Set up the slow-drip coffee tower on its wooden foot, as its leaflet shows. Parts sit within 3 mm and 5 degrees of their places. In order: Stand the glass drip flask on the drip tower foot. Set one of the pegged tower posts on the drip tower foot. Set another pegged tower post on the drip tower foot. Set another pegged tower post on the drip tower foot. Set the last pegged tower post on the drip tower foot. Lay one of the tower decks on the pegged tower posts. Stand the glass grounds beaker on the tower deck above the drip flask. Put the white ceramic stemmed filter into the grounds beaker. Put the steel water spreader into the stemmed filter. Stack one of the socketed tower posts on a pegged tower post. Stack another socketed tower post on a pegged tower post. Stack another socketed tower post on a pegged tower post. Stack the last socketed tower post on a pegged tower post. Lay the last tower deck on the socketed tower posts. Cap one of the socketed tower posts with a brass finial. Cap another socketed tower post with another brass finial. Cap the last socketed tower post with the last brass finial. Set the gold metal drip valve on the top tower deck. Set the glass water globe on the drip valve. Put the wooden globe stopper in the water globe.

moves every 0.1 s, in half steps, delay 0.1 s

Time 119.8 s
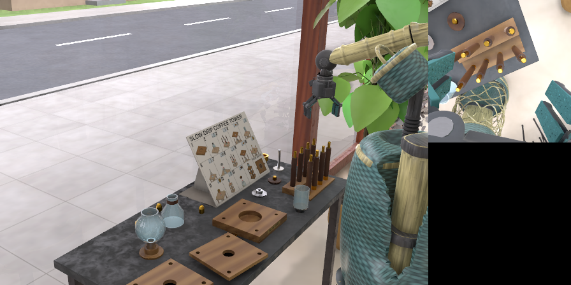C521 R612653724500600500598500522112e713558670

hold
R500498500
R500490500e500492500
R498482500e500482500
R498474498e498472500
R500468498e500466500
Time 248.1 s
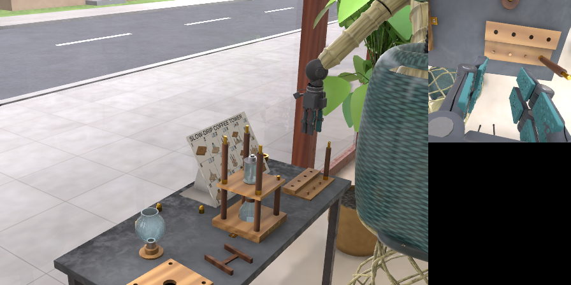C521 R600659702499600500569501572043e688519703

R566534572502486498500e473462478
R562532572502488498500e461462482
R560532572502490498500e457474490
R554534567502492500500e452484497
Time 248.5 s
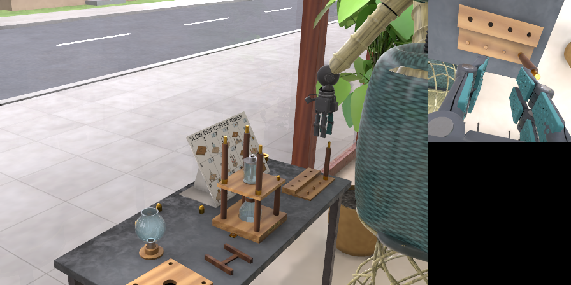C521 R615667717500600499561501579043e687515700

R541534554502496500500e454494503
R524528533e469504510
R509522515e481510511
R502516502e483508509
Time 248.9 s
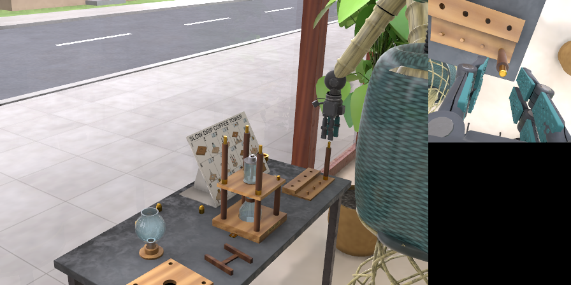C521 R624675730500600499558501581043e680514701

Re490502503
hold
hold
hold
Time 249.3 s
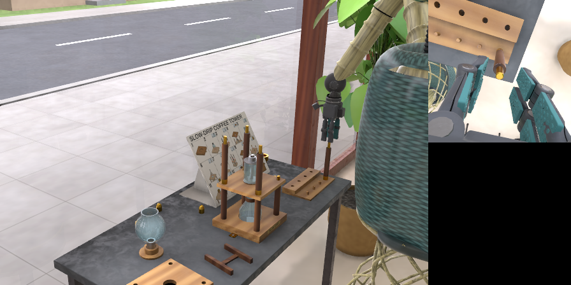C521 R624677730500600500558500581043e678515702

R500500498
R500508498
R500526500
R500546500
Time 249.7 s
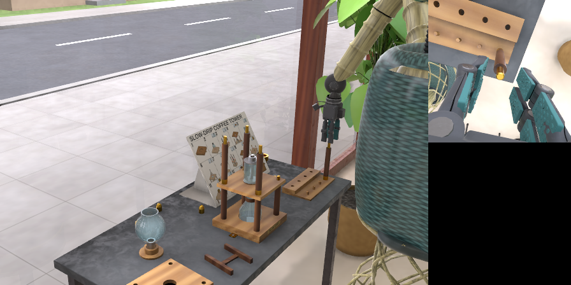C521 R624678730500600500558500581043e677515702

R500562500e460536530
R500562500e462538530
R500548498e467530522
R500530498e475520515
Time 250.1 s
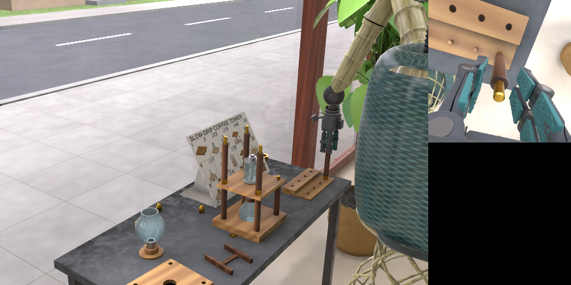C521 R624691730500600500558500581043e669523708

R500518498e486512507
R500508498e492506504
R500502498e496502502
Re498500500
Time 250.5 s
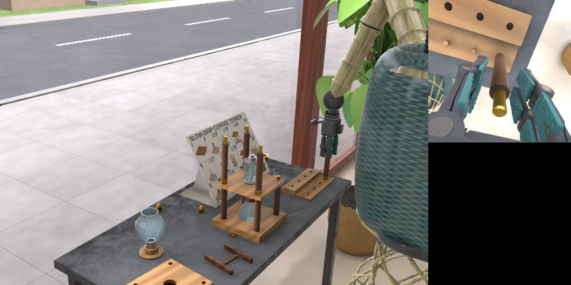C521 R624695730500600500558500581043e665526710

hold
R500498500500500500460
R500498500500500500460
R500500498500500500461
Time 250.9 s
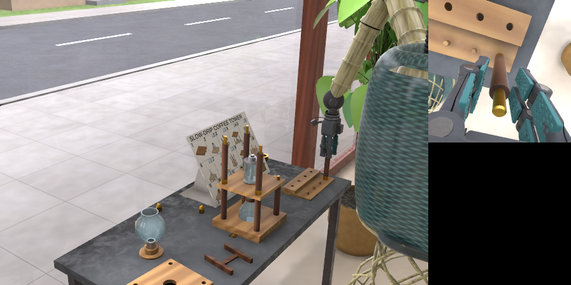C521 R624695730500600500558500581031e665526710

hold
hold
hold
R500488500
